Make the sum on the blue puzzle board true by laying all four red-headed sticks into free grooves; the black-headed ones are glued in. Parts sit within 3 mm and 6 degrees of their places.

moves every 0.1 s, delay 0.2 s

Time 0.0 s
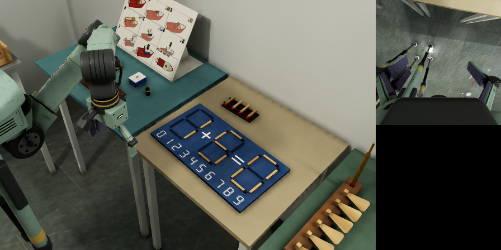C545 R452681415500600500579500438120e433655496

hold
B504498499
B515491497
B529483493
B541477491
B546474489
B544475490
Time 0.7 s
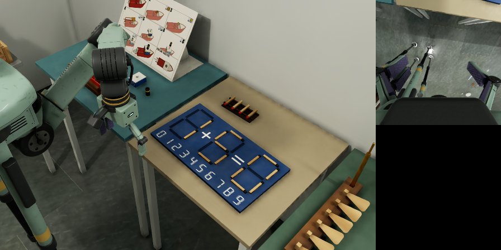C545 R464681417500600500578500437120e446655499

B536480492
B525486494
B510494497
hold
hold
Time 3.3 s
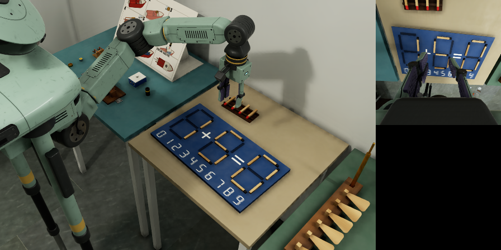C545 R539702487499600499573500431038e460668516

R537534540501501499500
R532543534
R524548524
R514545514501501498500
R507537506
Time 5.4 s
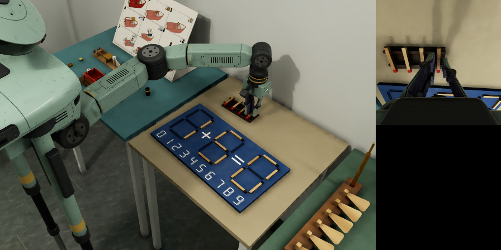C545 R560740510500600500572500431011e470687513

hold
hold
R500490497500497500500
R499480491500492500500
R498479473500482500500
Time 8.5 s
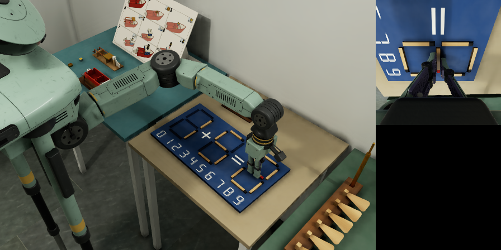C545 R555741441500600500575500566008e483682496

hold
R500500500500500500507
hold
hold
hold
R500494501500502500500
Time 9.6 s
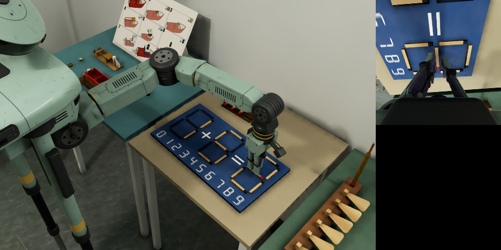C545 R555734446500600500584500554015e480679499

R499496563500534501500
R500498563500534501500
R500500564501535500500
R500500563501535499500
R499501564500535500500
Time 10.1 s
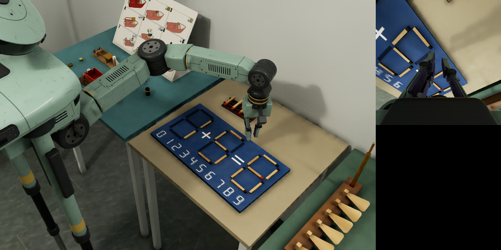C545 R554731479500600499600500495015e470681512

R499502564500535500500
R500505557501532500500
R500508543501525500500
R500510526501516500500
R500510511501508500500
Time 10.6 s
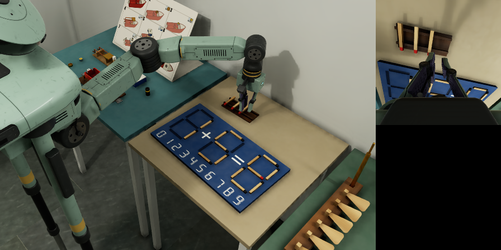C545 R554732512500600499578500438015e464684517

R500507502
hold
hold
hold
R500505500
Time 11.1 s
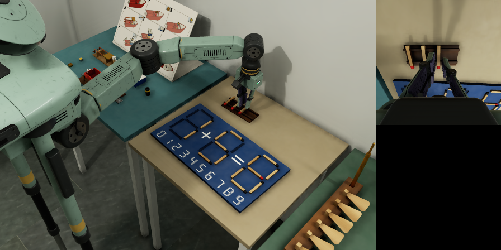C545 R554736516500600500571500430015e464685518

R500509500500499500500
R500510500
R501508500500500499492
R500505499
R500503500500500500500
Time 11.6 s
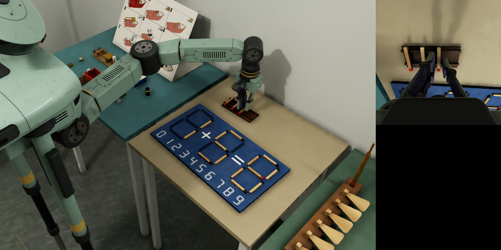C545 R554739516500600500572500430015e464687519

hold
hold
hold
R500500499500500500497
hold
hold
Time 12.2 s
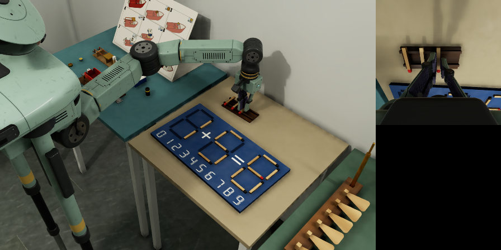C545 R554740516500600500572500430008e464687519

hold
R500492500500498500500
R497484499500494500500
R487481496500485500500
R475483492500477500500
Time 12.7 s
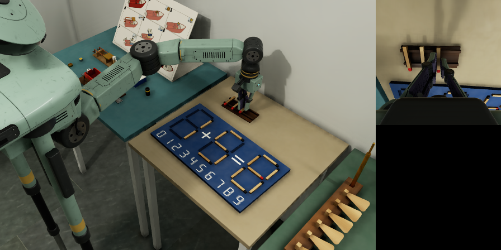C545 R553736516500600500574500433008e463685519

R467488489500473500500
R463493487499470500500
R461497486499469501500
R460498486499469501500
R461499486499470501500e468498514
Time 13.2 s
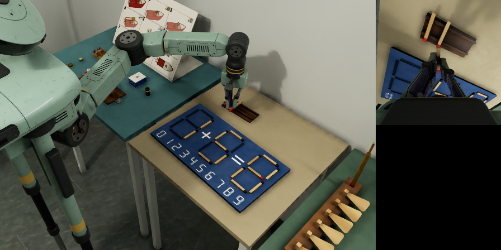C545 R536731510501600501598500478008e448681528

R460501486499469501500
R460502486499469501500
R461503486499469501500
R462505487499470501500
R465508488499472500500
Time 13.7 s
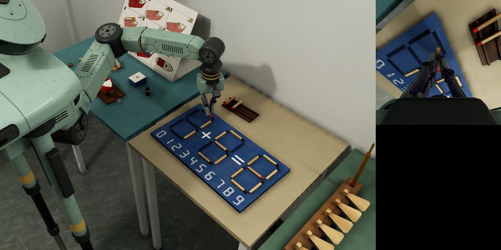C545 R515731502500600500594499534008e430678534

R474512491500476500500
R486515495500483501500
R494513498499491501500
R498509499
R500504500
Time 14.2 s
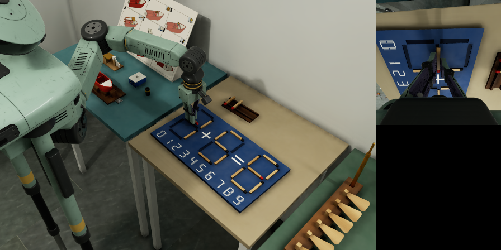C545 R503737498500600500575500566008e421678536

R500502500
hold
R500500500
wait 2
R500502500
R500503501
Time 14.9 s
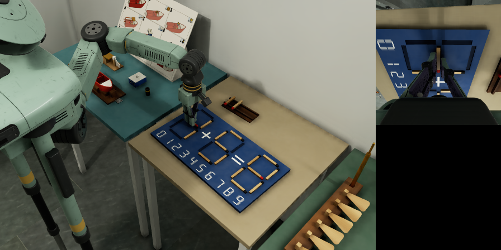C545 R503739498500600500575500566008e421679536

R501504501
R501504500
R500504500
R500504500
hold
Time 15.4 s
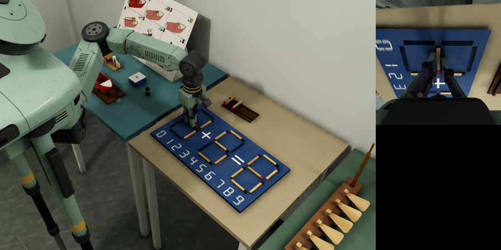C545 R504741498500600500575500566008e421679536

hold
hold
R500500500500501500507
hold
R500500500500500500500
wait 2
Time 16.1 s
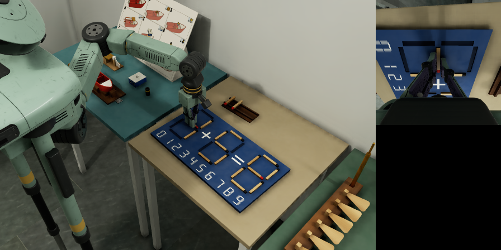C545 R504741498500600500575500566008e421680536

hold
hold
hold
R500495500500502500500
R500486500500505500500
R508479504500513500500
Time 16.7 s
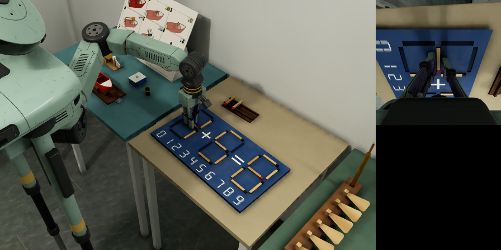C545 R504741498500600500575500566015e421679536

R520478511500524500500
R530484516500531500500
R536490520500534500500
R538495521500534500500
R538498521501534500500
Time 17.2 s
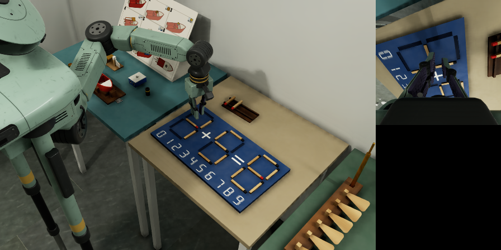C545 R513731504500600499595500532015e430679534

R539500521501535499500
R540501521501536499500
R539502521501535499500
R538503521501534499500
R534505519501531499500
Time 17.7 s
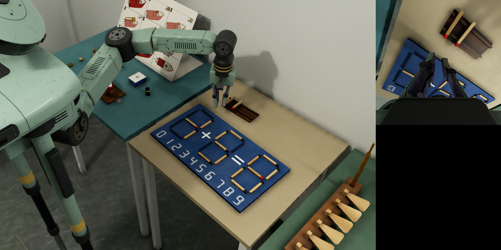C545 R534731515499600499595500469015e447682528

R525509513501525499500
R515511508501516499500
R507510504501507499500
R502507501
hold
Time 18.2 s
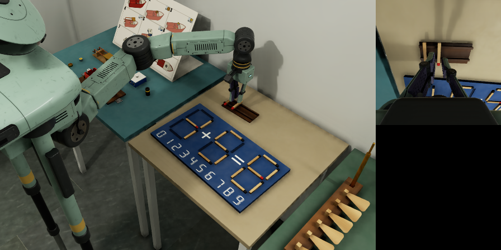C545 R547734523500600499572500431015e458685523

hold
hold
R500504500
R500508501
R500510501
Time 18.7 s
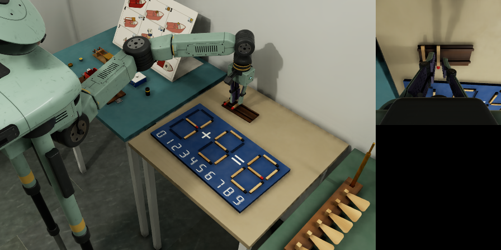C545 R547736523500600500571500430015e457686523

R500509500500500500492
hold
R500502500
hold
hold
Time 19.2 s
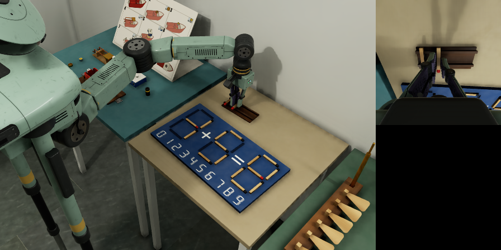C545 R547740523500600500571500430008e457688523

hold
R500501500500500500497
R500501500500500500505
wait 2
R500493500500497500500
R499486500500494500500
R495482498500487500500
R491484496500479500500
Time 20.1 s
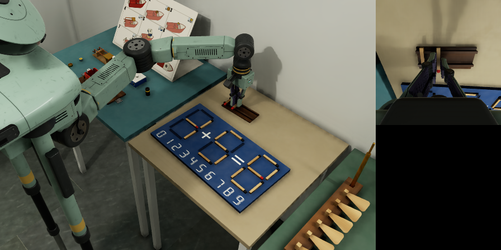C545 R547738523500600500574500432008e457686523

R484487494500473500500
R478492492500471500500
R475495491499470501500
R475497490499469501500
R475499490499469501500
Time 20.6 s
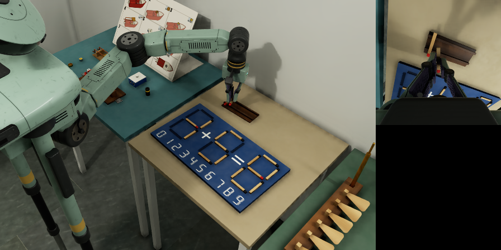C545 R539731520501600501595500470008e449682528

R474501491500469500500
R475502491499469500500
R476503490499469500500e480501508
R477506491499470501500
R479511492500471501500
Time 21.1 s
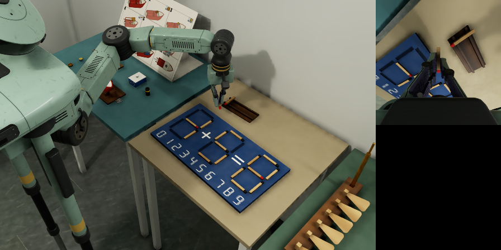C545 R526731514501600500596499528008e436680532

R487513495500476501500
R494512498499482500500
R498511500499490500500
R500508500
R500505500
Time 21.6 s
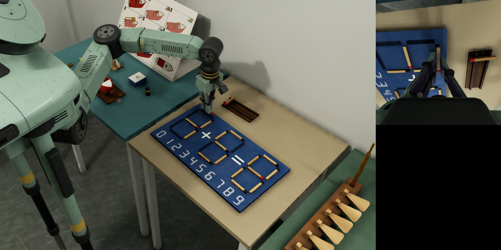C545 R518737511500600500575500566008e431682534

R500502500
hold
hold
R500502500
R500503500
R500504500
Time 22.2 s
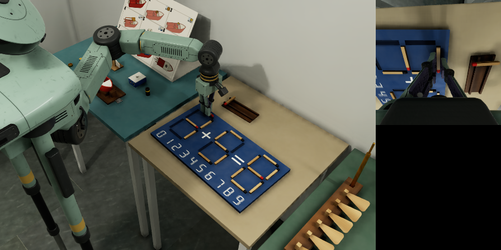C545 R518739511500600500575500566008e431682535

R500504500
R500504500
R500504500
hold
hold
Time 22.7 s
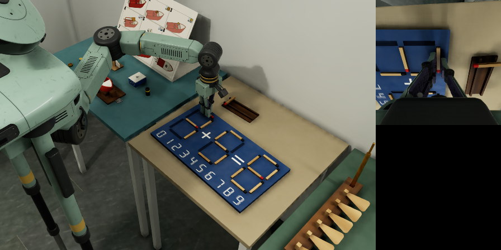C545 R518741512500600500575500566008e431683535

hold
R500500500500500500510
R500500500500500500507
hold
hold
R500497500500501500500
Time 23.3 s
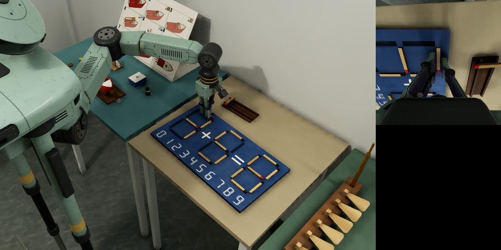C545 R518741512500600500575500566015e431683535

R500490500500503500500
R501484501500509500500
R503482502500517500500
R507484505500524500500
R513487510501528500500
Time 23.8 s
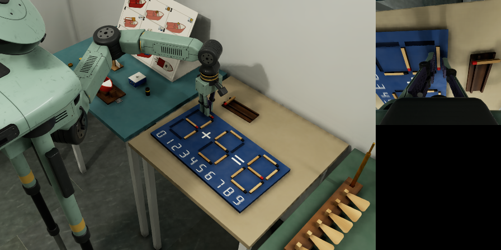C545 R519736512500600500581500559015e431681534

R518490513500530500500
R519494514500531500500
R519497515500532500500
R520499515501531500500
R519500515501530500500
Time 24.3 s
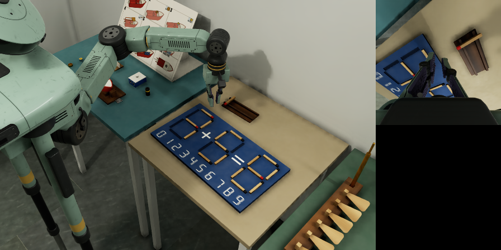C545 R527731518500600499600500508015e439682532

R519501515500531499500
R520502515500531499500
R520503514501531499500
R516505511501527500500
R510508508501522500500
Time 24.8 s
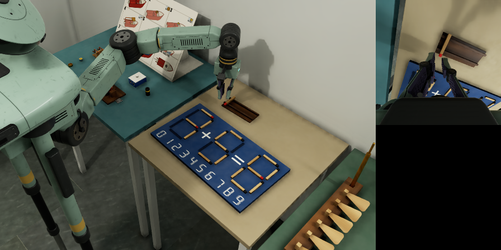C545 R537731526500600499588500453015e449683528

R505509504500514499500
R502508502
R501506501
hold
hold
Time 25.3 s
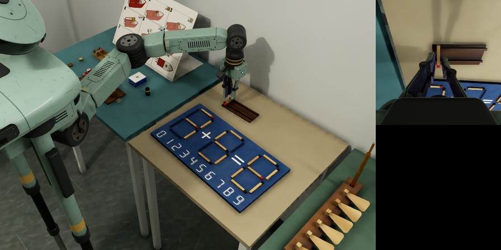C545 R541735529500600500572500430015e451686527

hold
hold
R499505500
R499509499
R500510500
R500508500500500500492
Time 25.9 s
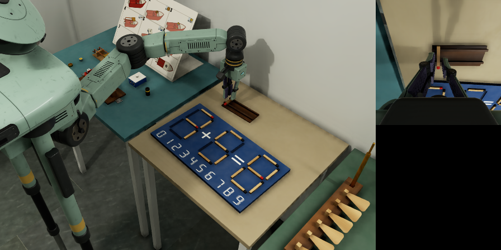C545 R541737529500600500572500431015e451687527

R500505500
R500502500
hold
hold
hold
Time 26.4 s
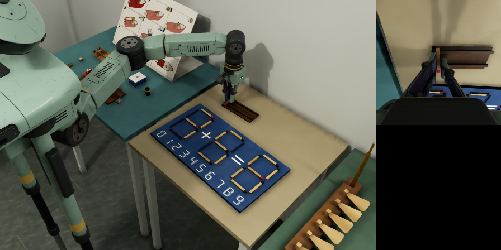C545 R541740529500600500572500431008e451688527

R500500500500500500497
R500500500500500500504
hold
hold
R498490499500497500500
R494480495500491500500
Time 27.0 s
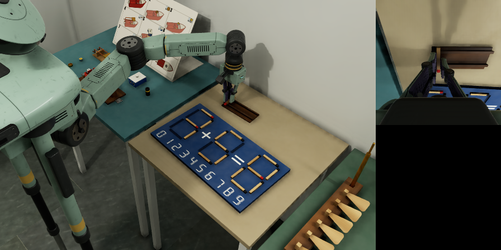C545 R541740529500600500572500431008e451688527

R480478483500481500500
R466485472500472501500
R458490465500467501500
R455494463499465501500
R454498462499465501500
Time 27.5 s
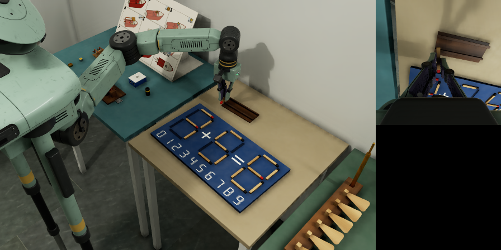C545 R531732520501600501590500457008e440682532

R454500463499466501500e468496508
R454501462499465500500
R455502462498465500500
R456504463498466501500
R458508465499467501500
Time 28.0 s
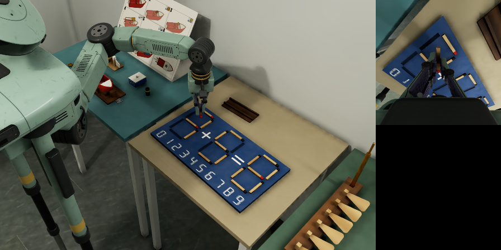C545 R506731500501600501598498521008e422678536

R466513472499471501500
R479516482499479501500
R490514491499488501500
R497509497
R500505500
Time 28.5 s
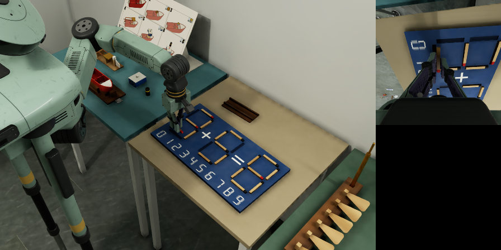C545 R489737485500600501576500566008e414675536

R500502500
R500501500
hold
hold
R500502500
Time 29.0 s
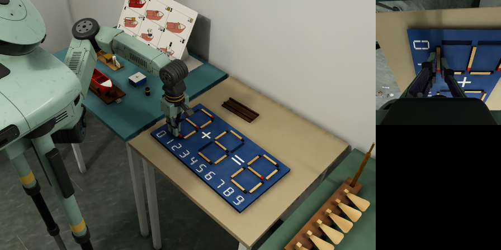C545 R489739485500600500575500567008e414676536

R500504500500501500500
R500505500
R500504500
R500504500
R500503500
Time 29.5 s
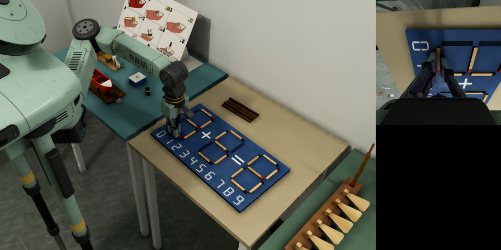C545 R489741485500600500575500566008e414677536

R500502500
hold
hold
R500501500500500500510
R500501500500500500507
hold
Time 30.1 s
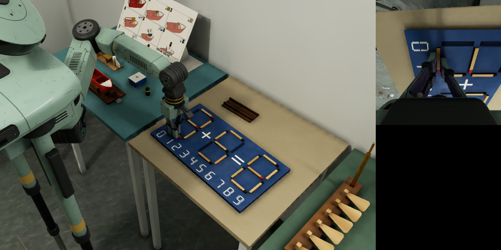C545 R489741485500600500575500566008e414677536

hold
R500495500
R500484500
R499470499500500500540
R495457497500500500540
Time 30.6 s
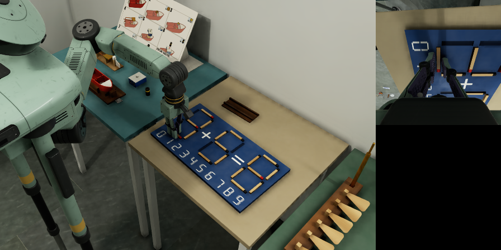C545 R489738485500600500575500566015e414676536

R490450494500500500540
R484452490500500501540
R483462489500500501540
R486476491500500501540
R491487494500500500540
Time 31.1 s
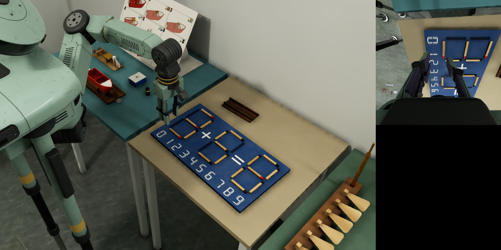C545 R483715481500600500575499566046e409665533

R496495497499500500540
R499499499499500501540
R500501500500500501540
R500501500500500500539
hold
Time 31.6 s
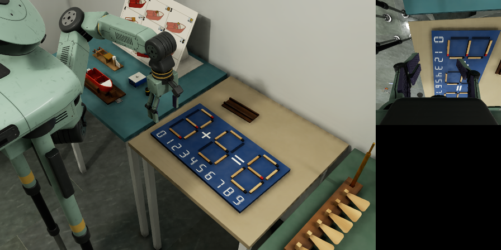C545 R480712480500600500575500566090e408664532

hold
hold
hold
hold
hold
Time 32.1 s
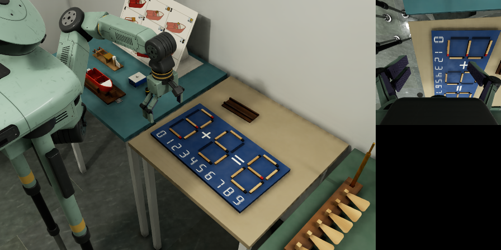C545 R480712480500600500575500566120e408664532

hold
hold
hold
hold
hold
